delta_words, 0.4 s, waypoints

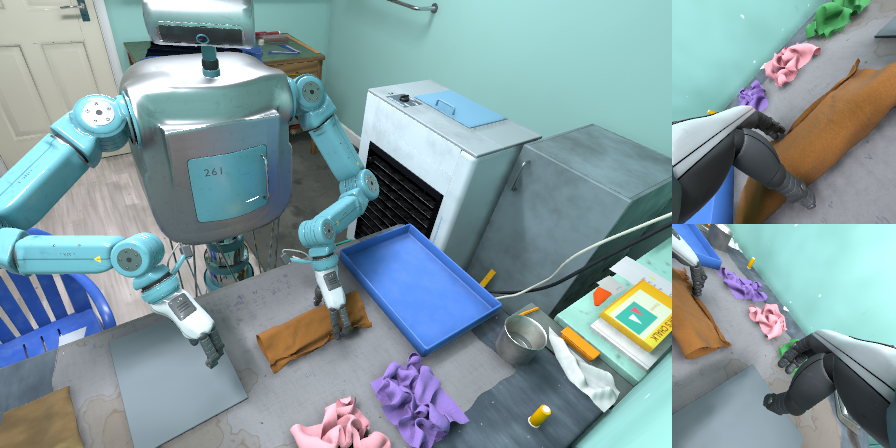R -195 682 417, 7 100 -5, 78 -9 -62, 45, tips 15 17 124, 21 76 125, 4 77 125. L 52 792 587, 0 100 0, -53 0 85, 95, tips 15 8 124, 21 -102 126, 4 -102 126. Base. Camera 814, 6 64 77, 100 -9 0

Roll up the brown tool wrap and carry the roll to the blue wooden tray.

R right 0 open 1t500500500i500500500m500500500 L left 21 up 17 near 5 close 1t500499500i500500500m500500500 B500500500
